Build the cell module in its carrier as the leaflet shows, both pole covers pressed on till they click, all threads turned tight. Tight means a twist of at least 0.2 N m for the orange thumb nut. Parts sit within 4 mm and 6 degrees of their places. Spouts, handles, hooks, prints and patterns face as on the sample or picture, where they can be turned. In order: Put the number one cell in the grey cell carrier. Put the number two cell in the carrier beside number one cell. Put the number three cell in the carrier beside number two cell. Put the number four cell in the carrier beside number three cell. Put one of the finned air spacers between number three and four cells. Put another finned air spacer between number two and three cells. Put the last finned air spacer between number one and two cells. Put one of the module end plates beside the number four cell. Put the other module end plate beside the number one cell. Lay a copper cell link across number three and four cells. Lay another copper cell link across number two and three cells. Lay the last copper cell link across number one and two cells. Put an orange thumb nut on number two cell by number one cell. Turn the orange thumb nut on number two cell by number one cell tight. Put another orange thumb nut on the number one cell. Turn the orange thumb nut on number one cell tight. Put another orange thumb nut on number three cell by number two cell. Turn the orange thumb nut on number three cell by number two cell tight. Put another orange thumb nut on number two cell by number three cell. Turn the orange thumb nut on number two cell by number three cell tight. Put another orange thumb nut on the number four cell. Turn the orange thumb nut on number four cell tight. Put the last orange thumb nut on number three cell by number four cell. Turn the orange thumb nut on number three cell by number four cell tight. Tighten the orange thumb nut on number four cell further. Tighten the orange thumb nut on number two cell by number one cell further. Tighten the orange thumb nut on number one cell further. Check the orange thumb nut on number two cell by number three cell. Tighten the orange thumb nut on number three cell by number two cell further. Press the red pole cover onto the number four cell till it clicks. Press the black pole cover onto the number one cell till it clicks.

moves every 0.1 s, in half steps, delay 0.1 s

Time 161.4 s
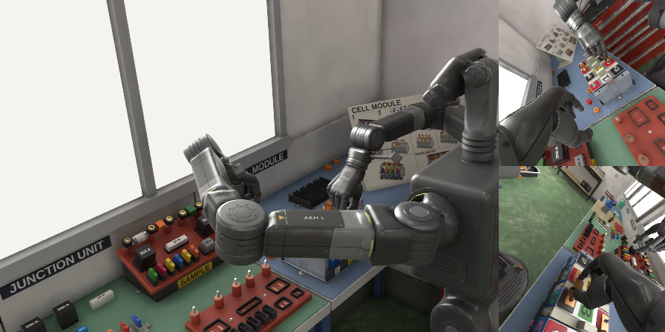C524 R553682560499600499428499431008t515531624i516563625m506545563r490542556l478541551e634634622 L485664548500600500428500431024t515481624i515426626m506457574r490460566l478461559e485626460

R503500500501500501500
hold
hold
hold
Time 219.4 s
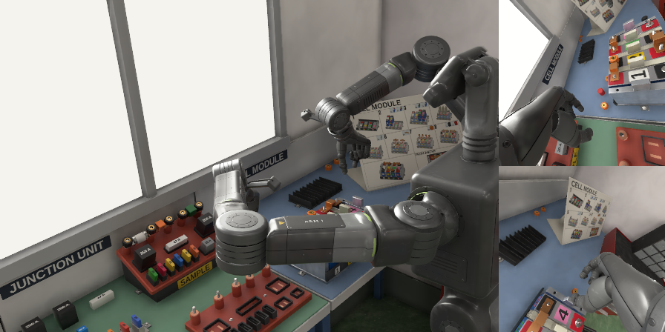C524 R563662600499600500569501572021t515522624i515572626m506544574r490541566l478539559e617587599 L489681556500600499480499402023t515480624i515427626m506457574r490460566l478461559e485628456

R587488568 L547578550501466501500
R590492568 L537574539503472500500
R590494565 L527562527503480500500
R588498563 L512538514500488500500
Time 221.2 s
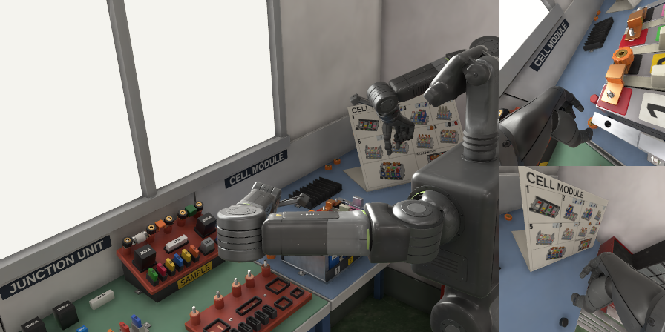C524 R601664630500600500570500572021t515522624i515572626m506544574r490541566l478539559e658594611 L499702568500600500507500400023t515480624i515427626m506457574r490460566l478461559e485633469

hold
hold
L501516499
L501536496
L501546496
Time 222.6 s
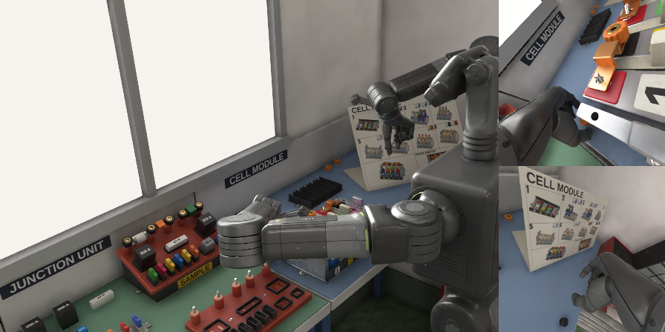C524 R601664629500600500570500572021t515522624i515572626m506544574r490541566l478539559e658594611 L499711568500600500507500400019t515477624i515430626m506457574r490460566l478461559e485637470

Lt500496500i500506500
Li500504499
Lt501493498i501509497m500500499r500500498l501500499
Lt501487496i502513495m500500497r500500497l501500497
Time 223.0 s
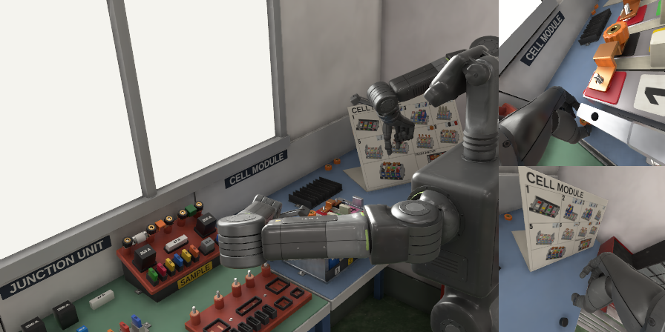C524 R601664629500600500570500572021t515522624i515572626m506544574r490541566l478539559e658594611 L499711568500600500507500400012t515473625i515436626m506457574r490460566l478461559e485637470

Lt502486496r500500497
Lt501485496i502513496m500500497r500500497l501500497
Lm500500497r500500497
Lm500500497r500500497l500500498
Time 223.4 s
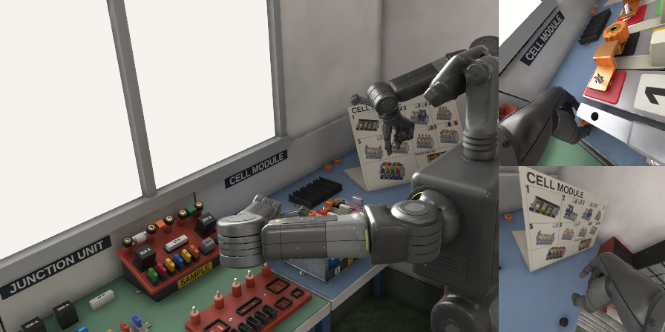C524 R601664629500600500570500572021t515522624i515572626m506544574r490541566l478539559e658594611 L499711568500600500507500400010t515472624i515437625m507457570r490460562l479461556e485637470

Lt502486496m500500497r500500497l500500498
hold
L501492499m500500497r500499497l500499498
L501470499e500480500
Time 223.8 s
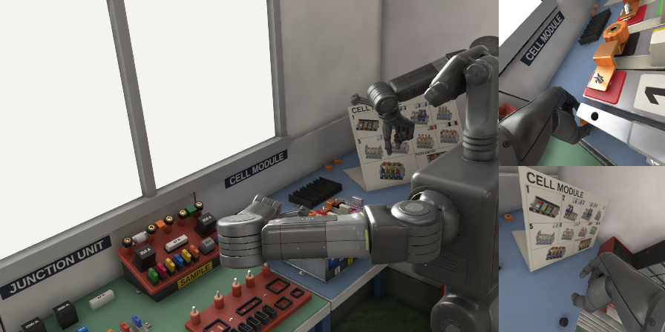C524 R601664629500600500570500572021t515522624i515572626m506544574r490541566l478539559e658594611 L499711568500600500507500400010t515472624i515437625m507457567r491460559l479461553e485637470

L501442499500498500500i502514496m500500497
L504410498500494500500m500499498r499499499l500499499
L507390498500490500500
L513382498500480500500e504444490
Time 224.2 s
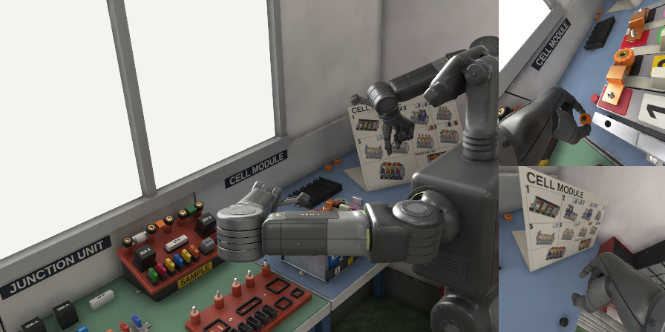C524 R601664629500600500570500572021t515522624i515572626m506544574r490541566l478539559e658594611 L499698567500600500510500400010t515471624i515436626m507456563r490459557l478459552e485632469

L518392495500468500500m500499499r500498499l500499499e508442500
L524414495500460500500
L524436495500458500500
R501498499 L522454496499460499500
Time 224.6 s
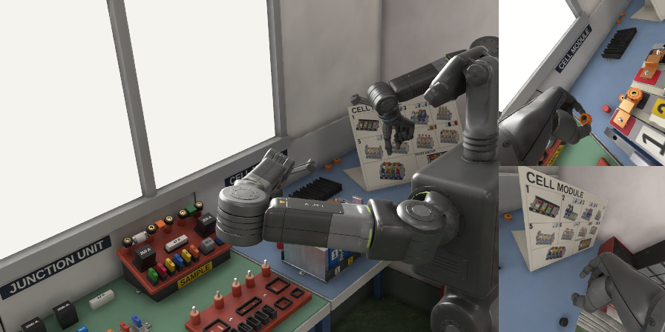C524 R601664629500600500570500572021t515522624i515572626m506544574r490541566l478539559e658594611 L503679567500600500532500405011t515471624i515436626m507455563r490457556l478458551e486622468

L522466496499458499500
L524474495500458500500
L524480495500458500500
L524486495500458500500
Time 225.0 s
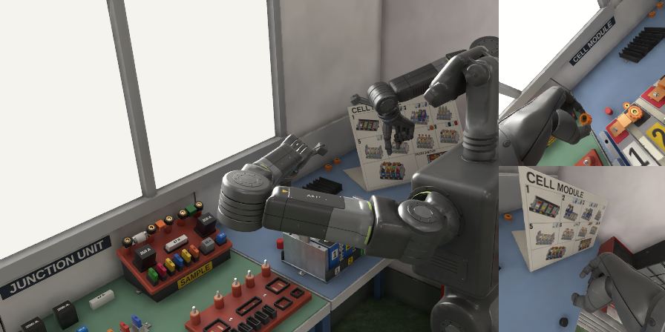C524 R601664630500600500570500572021t515522624i515572626m506544574r490541566l478539559e658594611 L507672566500600500558500418011t515471624i515436626m507455562r490457556l478458551e487616473

L524492495500458500500e515476546
L524496495500458500500e517476547
L522498493500458500500
L522504493500458500500
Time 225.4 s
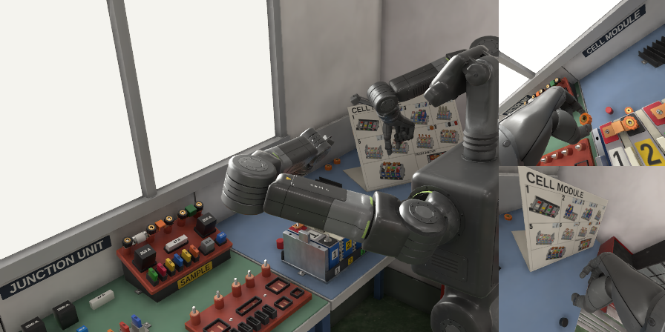C524 R601664630500600500570500572021t515522624i515572626m506544574r490541566l478539559e658594611 L511671565500600500579500438011t515471624i515436626m507455562r490457556l478458551e490612481

L522510493500458500500
L524516495500458500500
L524520495500460500500
L521530495499464501500e517504547
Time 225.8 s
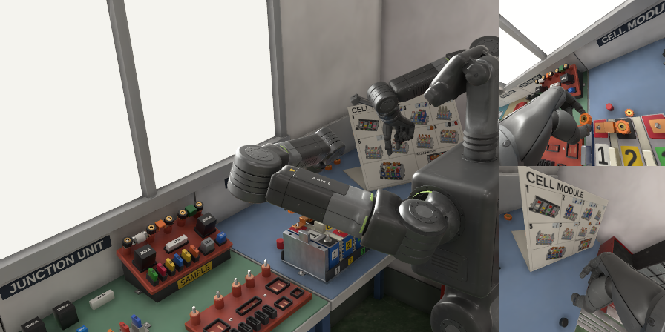C524 R601664630500600500570500572021t515522624i515572626m506544574r490541566l478539559e658594611 L516674564500600501593500464011t515471624i515436626m507455562r490457556l478458551e493611491

L515536495500470500500
L510528495500482500500
L503510497500492500500
hold
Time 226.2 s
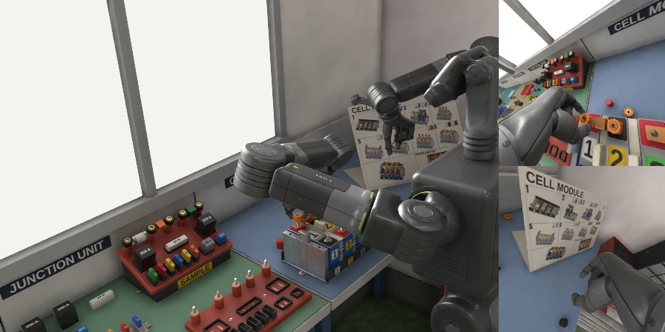C524 R601664630500600500570500572021t515522624i515572626m506544574r490541566l478539559e658594611 L519680564500600500598500480011t515471624i515436626m507455562r490457556l478458551e495613499

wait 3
L500498497
hold
L500498494
hold
hold
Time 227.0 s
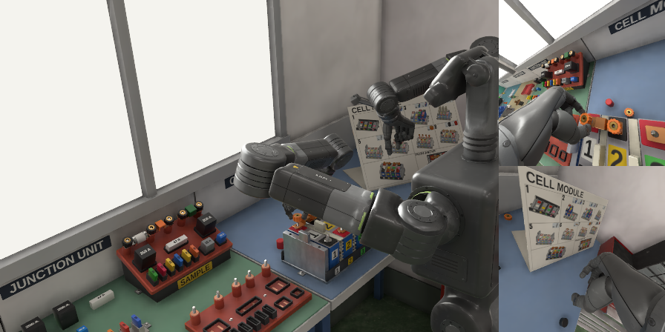C524 R601664630500600500570500572021t515522624i515572626m506544574r490541566l478539559e658594611 L519680564500600500598500481011t515471624i515436626m507455562r490457556l478458551e496613499

hold
L500504497
L500510497
L500516497
L501514499
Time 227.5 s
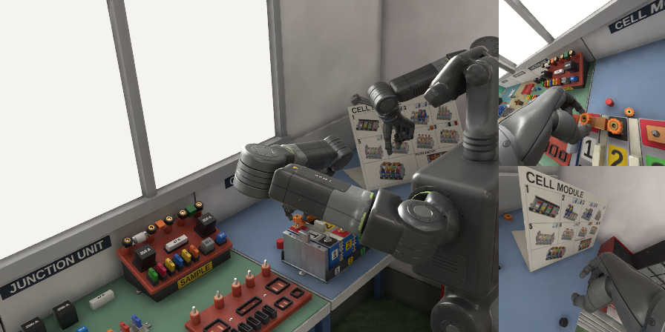C524 R601664630500600500570500572021t515522624i515572626m506544574r490541566l478539559e658594611 L518681564500600500598500481011t515471624i515436626m507455562r490457556l478458551e495614499

L503508497
L500502497
hold
hold
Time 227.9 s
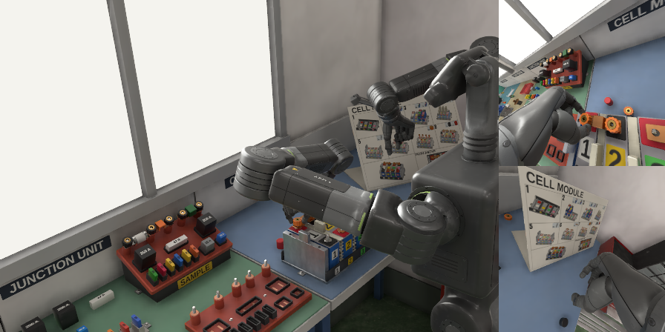C524 R601664630500600500570500572021t515522624i515572626m506544574r490541566l478539559e658594611 L519683564500600500598500481011t515472624i515437626m507455562r490457556l478458551e495615499

L500498497500546500500
L500500497499590499500e467496420
L500500497500616500500
L500498497501616499500
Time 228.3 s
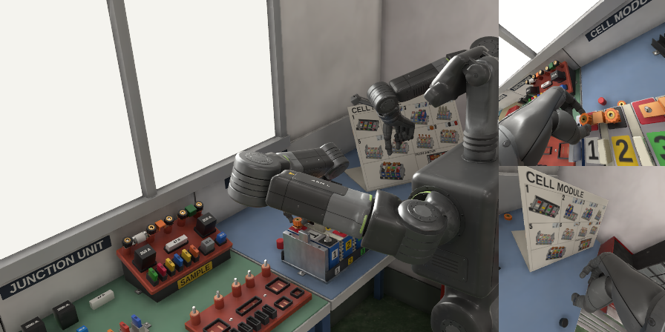C524 R601664630500600500570501572021t515522624i515572626m506544574r490541566l478539559e658594611 L519683564500600499583499445011t515472624i515437626m507455562r490457556l478458551e492615492

L500500497501610499500e475518402
L501500496500602500500e486504420
L500496497501576501500
L500494497501538499500e500496479
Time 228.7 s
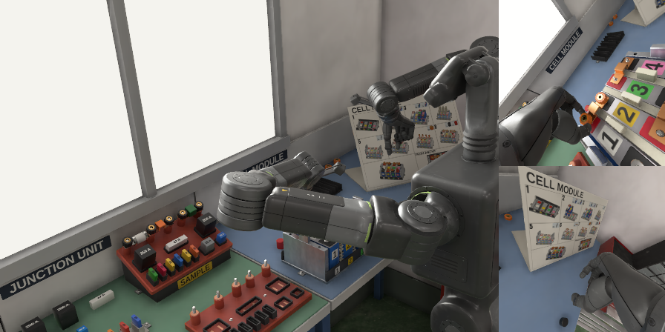C524 R601664629500600500570500572021t515522624i515572626m506544574r490541566l478539559e658594611 L519683564499600499524500403011t516471624i515436626m507455562r490457556l478458551e487617474

hold
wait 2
Lt499488497
Lt500494499i501507499
Lt500501500i500499500
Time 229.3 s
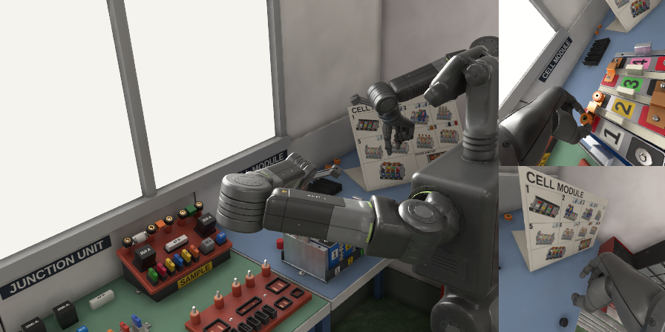C524 R601664630500600500570500572021t515522624i515572626m506544574r490541566l478539559e658594611 L518683564500600500515500401012t516472624i515435626m507455562r490457556l478458551e487616471

hold
Lt500502500i500499500
Lt500502500i500499500
Lt500503500i500497500
hold
Li500497499m500501503r500502502l500501502
Lt499501500m500502507r500501504l500501503
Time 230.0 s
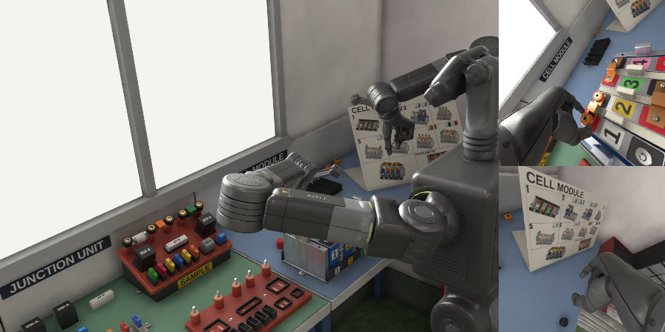C524 R601664629500600500570500572021t515522624i515572626m506544574r490541566l478539559e658594611 L518682564500600500515500401017t516475624i515431626m507455562r490457556l478458551e487616470

Lm500502507r500503504l501502506
L501488499m500501507r500501506l501501503
L501474499m499500505r500500504
L501472499m500500502r500500504l500500502
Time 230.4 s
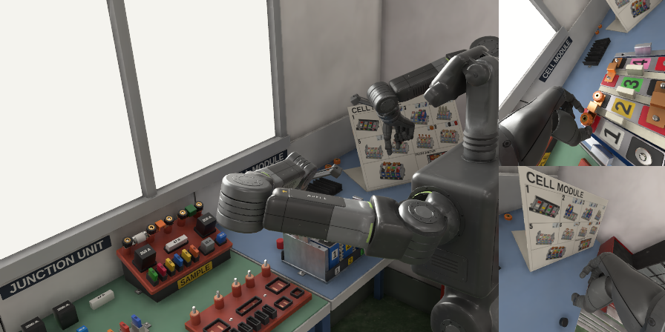C524 R601664629500600500570500572021t515522624i515572626m506544574r490541566l478539559e658594611 L518682564500600500515500401018t516476624i515430625m507457570r490460561l478460556e487616470

L501482499i500501500m500499502
Lr500500502
Ll500500502
Lr500500501
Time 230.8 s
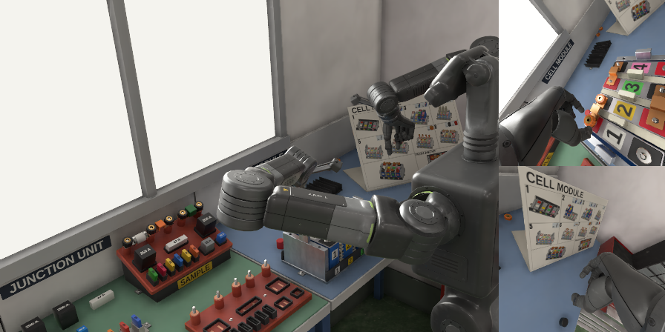C524 R601664629500600500570500572021t515522624i515572626m506544574r490541566l478539559e658594611 L519678564500600500515500401018t516476624i515430625m507456574r490460565l478460558e487615470

L501498499500492500500t500497500i500502500l501501502
L501500499500456500500t499491500i500508500e500508524
L503500497499418501500i500509500
L504498498500398500500t500496499i500504499r500500499l500500499
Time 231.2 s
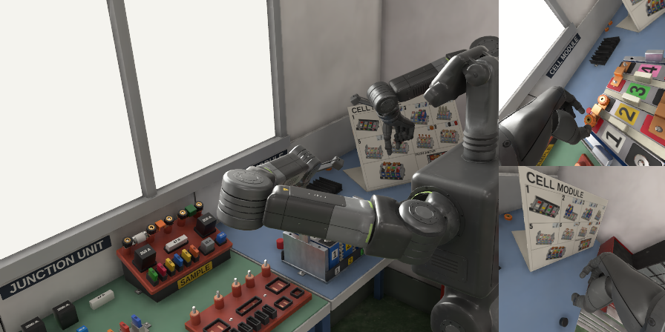C524 R601664629500600500570500572021t515522624i515572626m506544574r490541566l478539559e658594611 L518679564501600500533499406010t515471624i515435625m507456574r490460566l479461560e487615471

L501496501501394501500t500499500i500501500r499500500l500500499
L501498499500394503500t500497500i500504500r499500500l501500500e534478600
L501498499499394501500t500498501i500503501r500500501l500500501e544470601
L501496499499392501500t500499500i500501500
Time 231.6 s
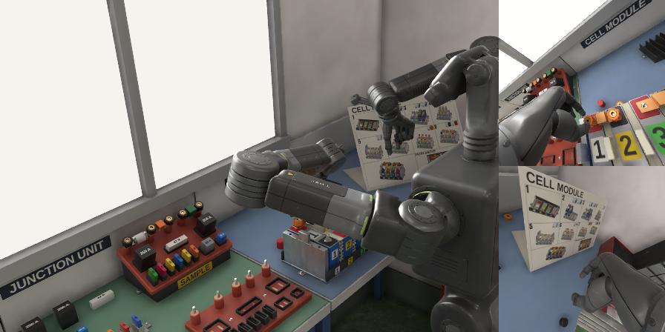C524 R601664630500600500570500572021t515522624i515572626m506544574r490541566l478539559e658594611 L519679564501600500587500451004t515467624i515439625m507456574r490460566l479461559e491613488

L501498499499392501500t501494498i501506498m500500499r500500499l500500499e551478589
L501500496499394501500t500499500i500501500m499500500r500500499l501500500e561462579
L500496497499394501500t500496499i500504499l500500499e563456567
L501496496500394500500t500493498i501507498m500500497r500500497l500500498
